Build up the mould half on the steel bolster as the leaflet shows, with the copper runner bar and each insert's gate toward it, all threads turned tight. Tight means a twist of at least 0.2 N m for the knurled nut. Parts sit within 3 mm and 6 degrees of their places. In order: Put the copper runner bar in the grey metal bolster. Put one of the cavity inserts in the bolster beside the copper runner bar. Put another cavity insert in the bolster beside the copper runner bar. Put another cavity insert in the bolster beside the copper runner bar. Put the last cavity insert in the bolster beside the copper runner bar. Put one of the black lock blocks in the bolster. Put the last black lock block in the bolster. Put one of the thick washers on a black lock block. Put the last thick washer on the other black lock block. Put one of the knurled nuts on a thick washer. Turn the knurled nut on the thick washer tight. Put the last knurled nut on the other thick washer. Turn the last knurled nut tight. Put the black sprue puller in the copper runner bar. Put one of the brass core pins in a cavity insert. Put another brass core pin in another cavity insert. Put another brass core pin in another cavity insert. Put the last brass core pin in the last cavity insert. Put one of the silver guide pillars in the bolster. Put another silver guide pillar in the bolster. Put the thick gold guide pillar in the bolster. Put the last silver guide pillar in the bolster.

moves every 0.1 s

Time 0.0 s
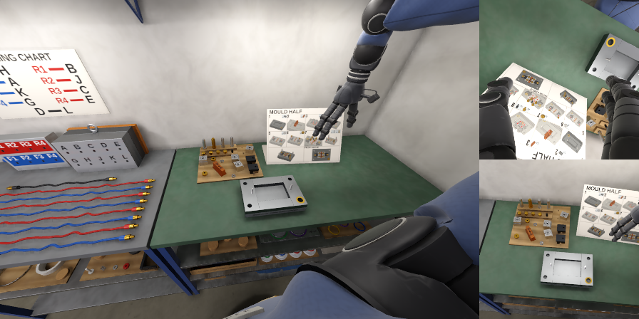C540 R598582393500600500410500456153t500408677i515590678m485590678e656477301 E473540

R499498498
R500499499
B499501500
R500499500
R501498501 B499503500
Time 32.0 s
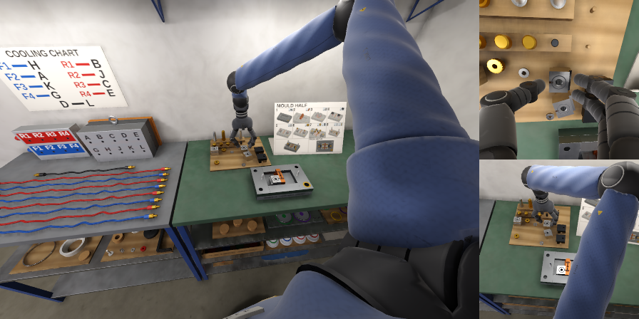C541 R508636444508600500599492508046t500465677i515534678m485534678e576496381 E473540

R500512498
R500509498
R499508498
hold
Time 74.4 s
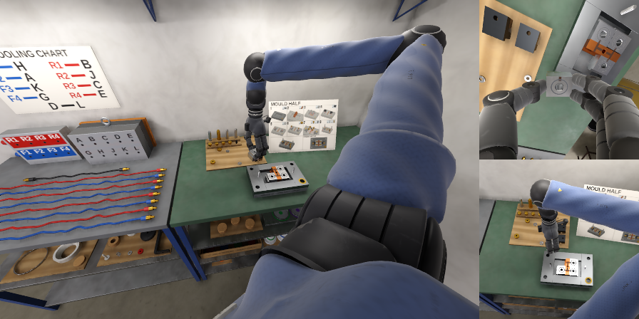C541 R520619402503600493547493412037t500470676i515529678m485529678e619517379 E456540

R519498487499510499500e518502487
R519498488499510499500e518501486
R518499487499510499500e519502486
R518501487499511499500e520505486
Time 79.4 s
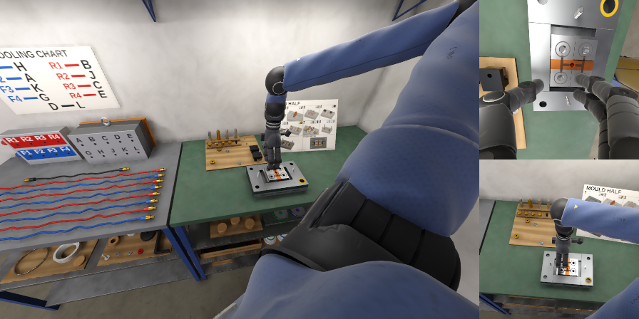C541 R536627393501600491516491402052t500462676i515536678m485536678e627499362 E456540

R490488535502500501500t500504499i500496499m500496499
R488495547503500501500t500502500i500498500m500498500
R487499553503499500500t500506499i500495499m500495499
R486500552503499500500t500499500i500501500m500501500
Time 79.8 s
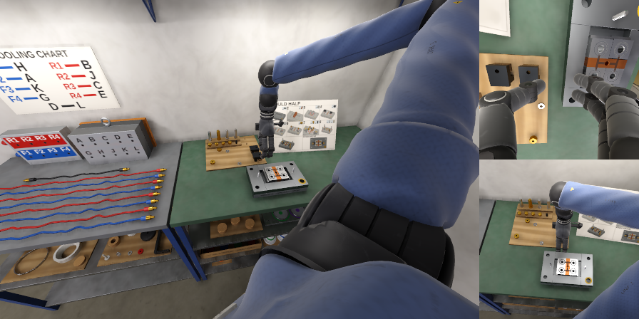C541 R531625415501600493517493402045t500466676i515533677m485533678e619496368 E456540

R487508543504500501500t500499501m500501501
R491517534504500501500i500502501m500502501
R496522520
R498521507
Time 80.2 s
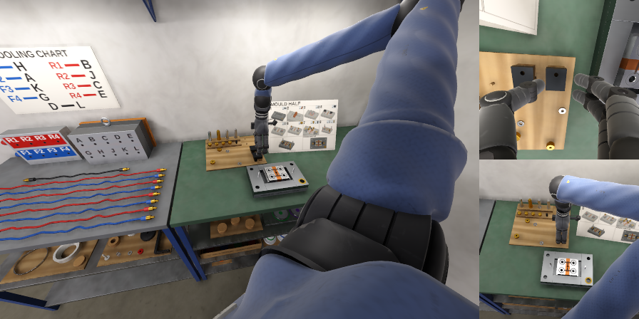C541 R528631427501600496517496402048t500464677i515535678m485535678e610497376 E456540

R500513500502500501500
hold
hold
hold
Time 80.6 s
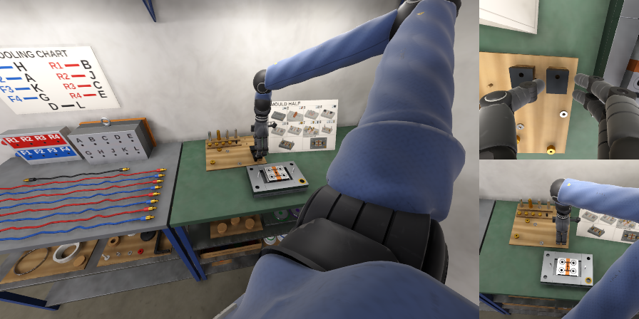C541 R528635428500600497517497402048t500464677i515535678m485535678e611500377 E456540

hold
hold
R501499499
hold
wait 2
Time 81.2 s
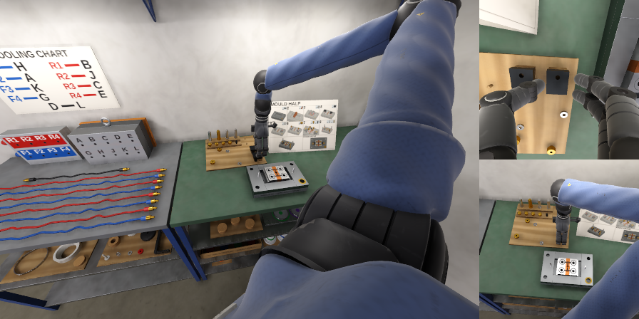C541 R528635428500600497517497402048t500464677i515535678m485535678e611500377 E456540

R500507499
R500514499501500500500
R500516499
R500512499
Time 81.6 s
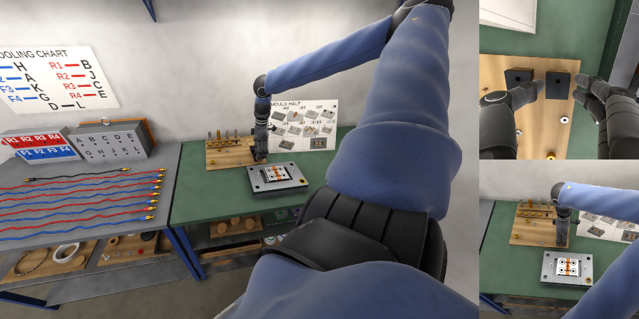C541 R528640428500600498517498401048t500464677i515535678m485535678e610502378 E456540

R500506499
hold
Rt500499500
Rt500505500i500495500m500494500
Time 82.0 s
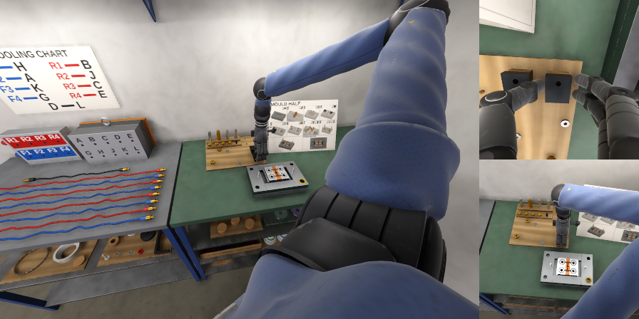C541 R528642428500600498517498401048t500465677i515535678m485535678e610503379 E456540

hold
Rt500502500i500495500
Rt500499500i500495500m500494500
Rt500507498i500496499m500495499
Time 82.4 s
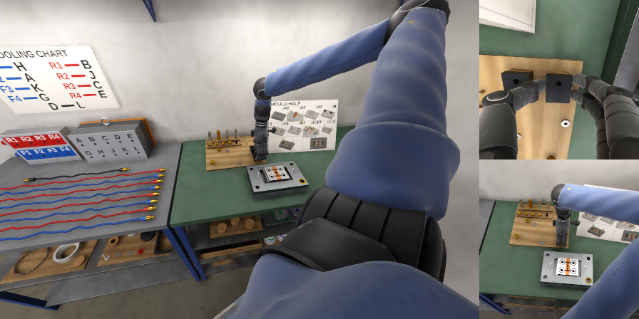C541 R528642428500600498517498401042t500466677i515530678m485530679e610503379 E456540

Rt500519494i500488496m500488496
Rt500530489i500481493m500481493
Rt500531488i500479493m500478492
R500495498i500479493
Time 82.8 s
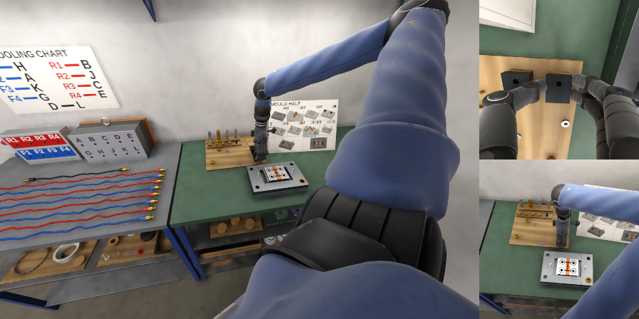C541 R528642428500600498517498401038t500469676i515529678m485529678e610503379 E456540

R500489498
R500484498
R500481498
R500484499
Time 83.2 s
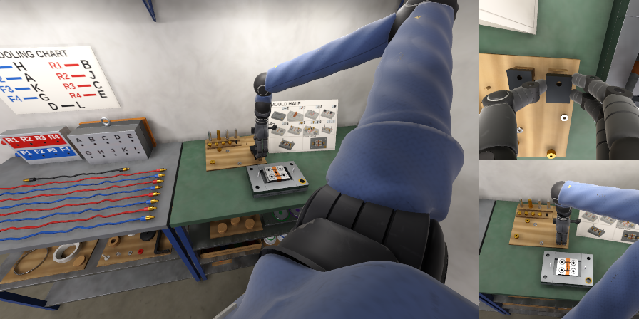C541 R528637428500600498517498401038t500469676i515529678m485529678e611501377 E456540

R499490499
R500496499
R500498499
hold
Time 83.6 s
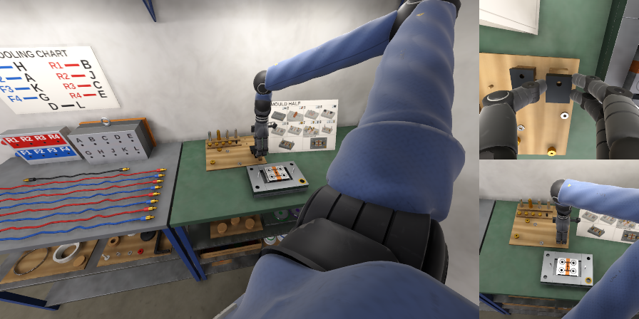C541 R528636428500600498517498401038t500469676i515529678m485529678e611500377 E456540

R502493496
R505484493
R510478488e507485486
R517477480e504468477
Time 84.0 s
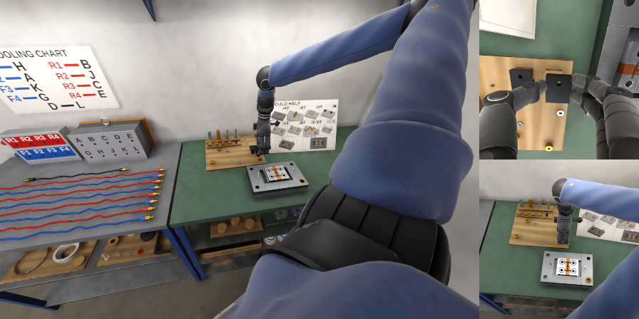C541 R531630424500600498517498401038t500469676i515529678m485529678e613497373 E456540

R523477474e501456469
R527479471e506460466
R530481469499500500500e516474466
R533485467e525486466
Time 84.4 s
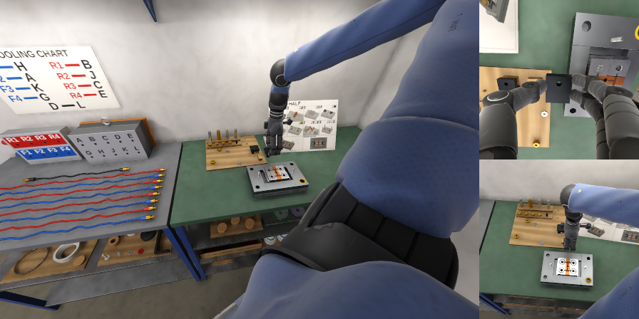C541 R543623413500600498517498401038t500469676i515529678m485529678e618480358 E456540

R534488465499500501500e527490464
R535492463e525489462
R536494462
R534501464499500500500
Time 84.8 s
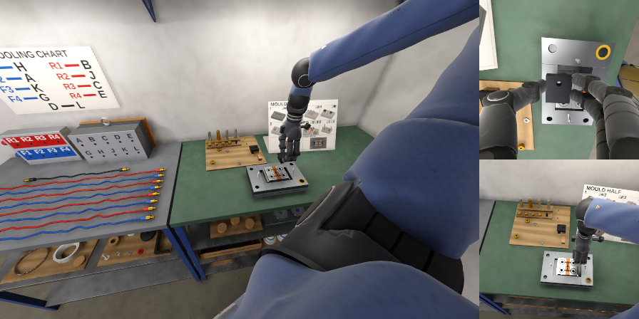C541 R558621398499600498517499401038t500469676i515529678m485529678e628475341 E456540

R530509468
R521517478
R509519489
R502514497
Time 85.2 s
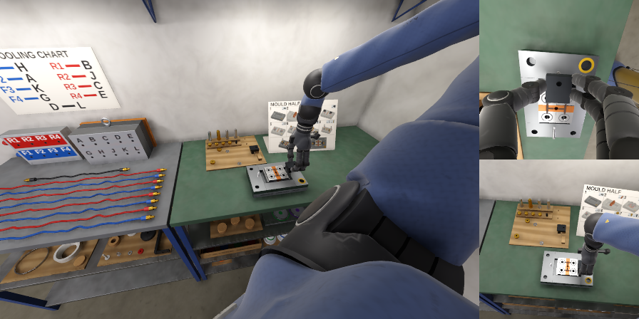C541 R565628391498600497517498401038t500469676i515529678m485529678e634476335 E456540

hold
hold
hold
hold
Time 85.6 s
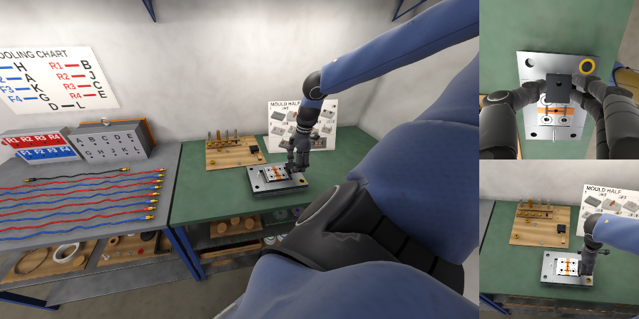C541 R565629390499600497517498401038t500469676i515529678m485529678e634477336 E456540

hold
R499500499
R499503499499501501500
R499503499
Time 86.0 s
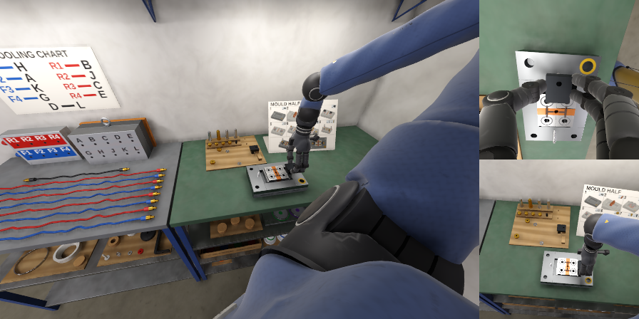C541 R565630391498600496516497401038t500469676i515529678m485529678e634478337 E456540

R500502499500500500500
R500500499
hold
hold
R500500498
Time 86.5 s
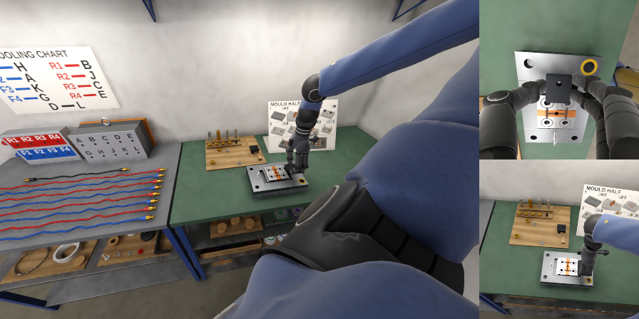C541 R565631391499600497516497401038t500469676i515529678m485529678e634479338 E456540

R500502498
R500503499
R499503499
R499506498
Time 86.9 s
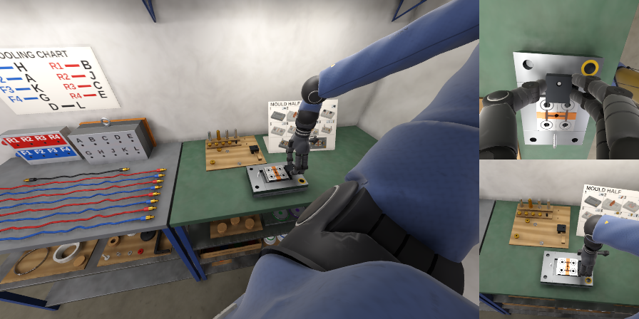C541 R565633391499600497516497401038t500469676i515529678m485529678e634480339 E456540

R499506498
R500506499
R500506498
R500503498
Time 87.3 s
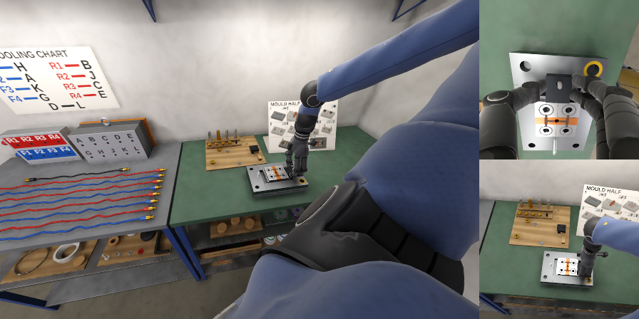C541 R565637391499600497516497401038t500469676i515529678m485529678e635482341 E456540

hold
hold
R500500499t500515496i500489497m500488497
Rt500501500i500499500m500499500
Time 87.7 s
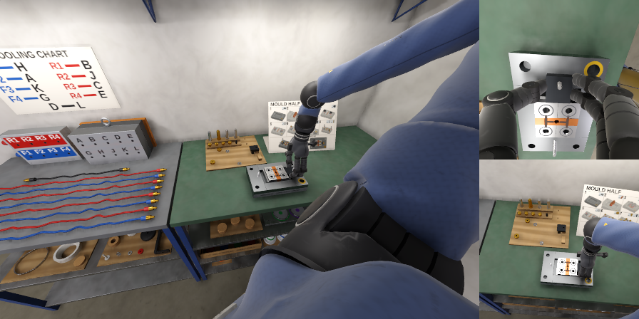C541 R565637391499600497516497401038t500469676i515530678m485530678e635482341 E456540

Rt500498500i500501500m500501500
Rt500497500i500502500m500502500
Rt500496500i500503499m500503499
Rt500496500
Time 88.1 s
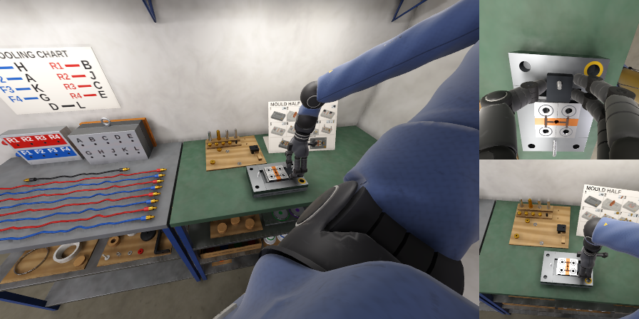C541 R565637391499600497516497401044t500467675i515533678m485533678e635482341 E456540

Rt500495501i500502500
Rt500495501m500501500
Rt500495501
Rt500495501
Rt500495501
hold
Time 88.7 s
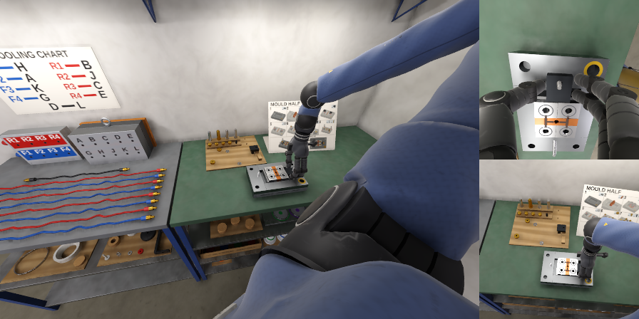C541 R565637391499600497516497401048t500464676i515535678m485534678e635482341 E456540

hold
R500490499
R499481499500502500500t500494501i500501500m500502500
R497477502500509500500t500499500
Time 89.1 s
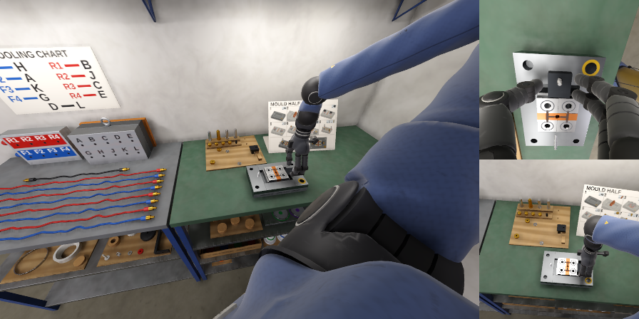C541 R565632391498600497514497401053t500460676i515535678m485535678e634480339 E456540

R494480506499518499500t500501500m500502500
R490484512499526499500i500501500e496501507
R486490517500531499500e496506513
R485493520500532499500
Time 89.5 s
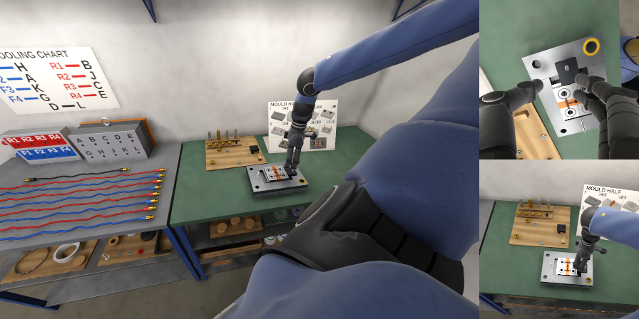C541 R561627397499600497475497403052t500461676i515536678m485536678e633480340 E456540

R484495520500532499500
R484497520500533499500
R484498519501533499500
R485498519501532499500
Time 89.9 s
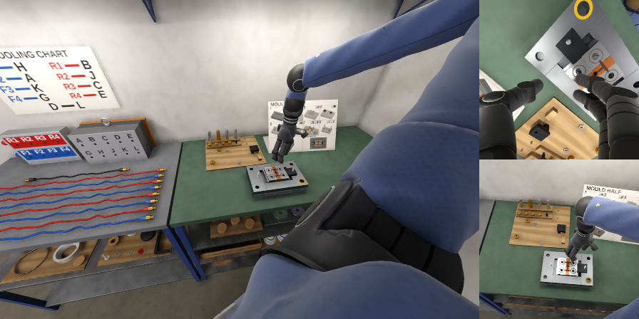C541 R555626405499600498437497422052t500462676i515536678m485536678e632486348 E456540

R484498520501532499500
R484499520500533499500e495517520
R484499520500533500500e493517520
R484498519501532500500
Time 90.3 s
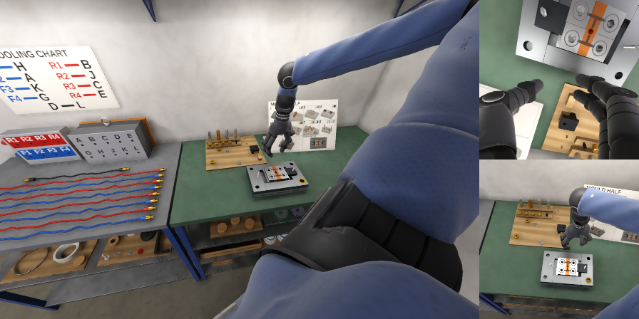C541 R547626415498600498406498466052t500462676i515536678m485536678e629492357 E456540

R484498519501533499500
R484499520501533499500
R484499520501533500500
R484498520501533500500
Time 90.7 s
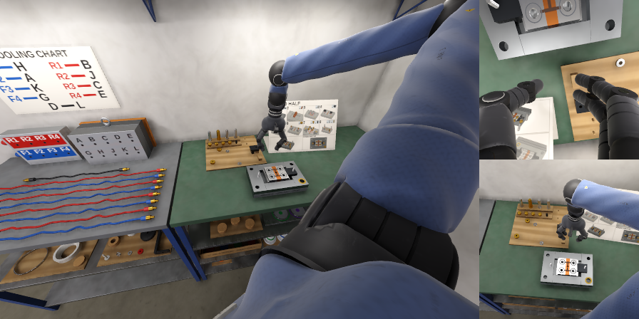C541 R542626423499600500400499508052t500462676i515536678m485536678e625499365 E456540

R484498520501532500500e487510517
R484499519501532500500e485508517
R484498519501533500500e485507516
R485499520501533500500
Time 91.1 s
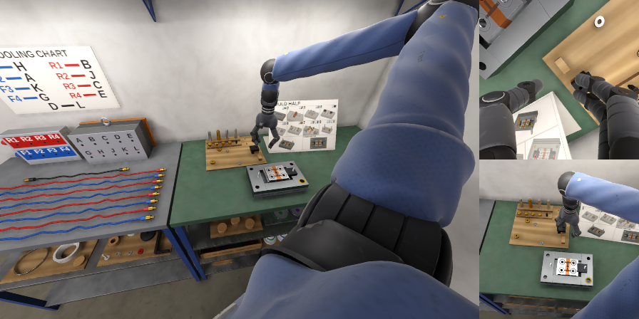C541 R535626432500600501415499553052t500462676i515536678m485536678e619502372 E456540

R485500520501533501500
R484502520501532501500
R485505519501532501500
R487509516501532500500
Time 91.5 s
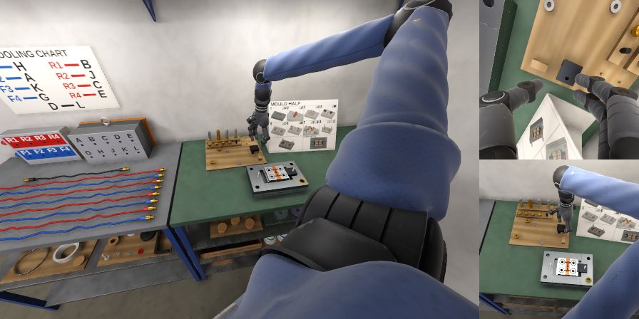C541 R528628442500600501455499589052t500462676i515536678m485536678e611503378 E456540

R489513513501530501500
R493514508501522501500
R497514502501514501500
R499508499
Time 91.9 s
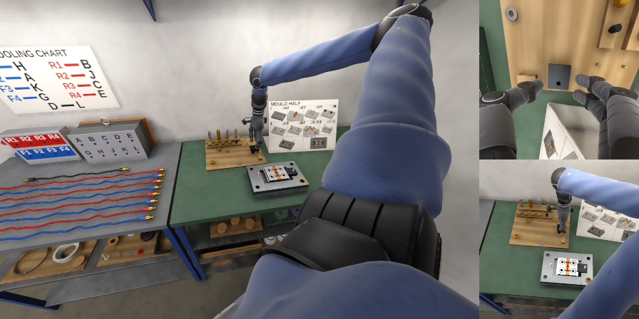C541 R525635445500600502483498599052t500462676i515536678m485536678e607507382 E456540

hold
R500498499501500500500
hold
hold
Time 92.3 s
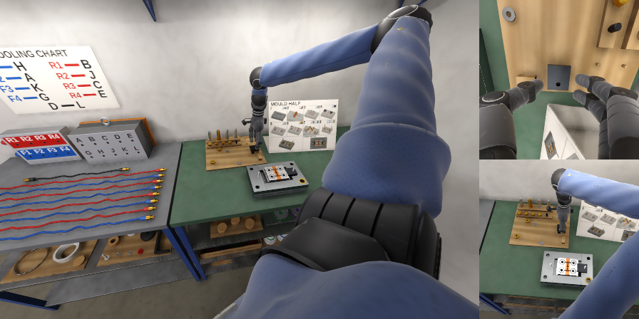C541 R525635446500600503483497599052t500462676i515536678m485536678e607507383 E456540

R501507498
R502515498499500500500
R502517498
R500512498
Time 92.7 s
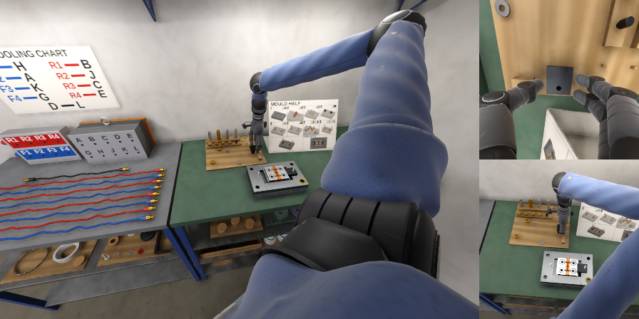C541 R526641445500600501483499599052t500462676i515536678m485536678e606509384 E456540

R500506497
R500501498
hold
Rt500504500i500496500m500496500
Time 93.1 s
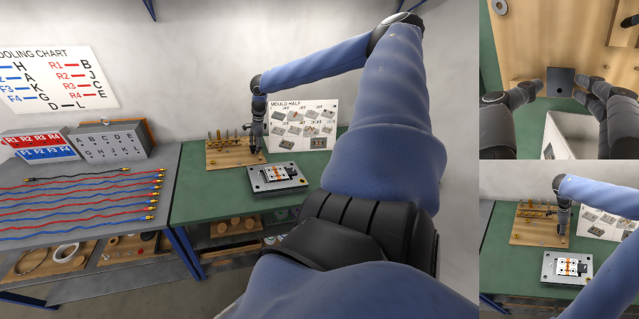C541 R526643445500600501483498599052t500462676i515536678m485536678e606510384 E456540

Rt500505500i500495500m500495500
hold
Rt500505500i500495500m500495500
Rt500504500i500499500m500495500
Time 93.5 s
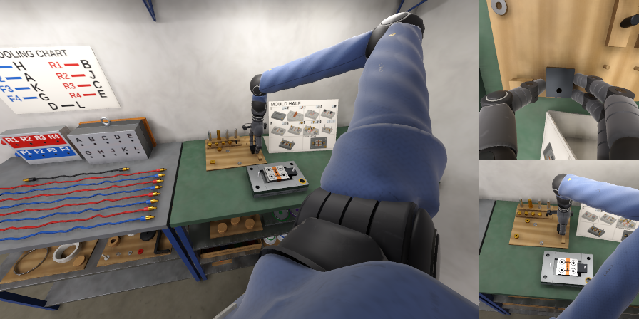C541 R526643445500600502483498599042t500467676i515532678m485532678e606510384 E456540

Rt500504500i500501500m500501500
Rt500505499i500495499m500496499
Rt500515495i500486496m500487496
Rt500525490i500478493m500478493
Rt500527489i500477492m500477492
R500496498t500528489i500477493m500477493
R500491498
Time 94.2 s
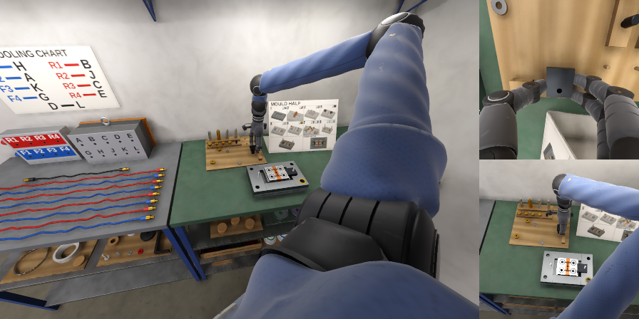C541 R526643445500600502483498599038t500470676i515530678m485530677e606510384 E456540

R500486499i500477493
R500482499
R500481498
R499486498
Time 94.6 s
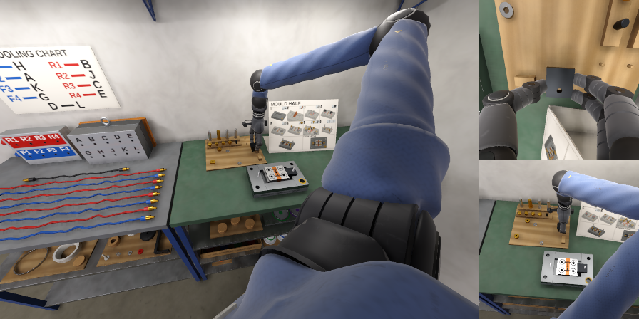C541 R526637445500600502483498599038t500470676i515530678m485530678e607508383 E456540

hold
R500498499
hold
R500497499500499500500
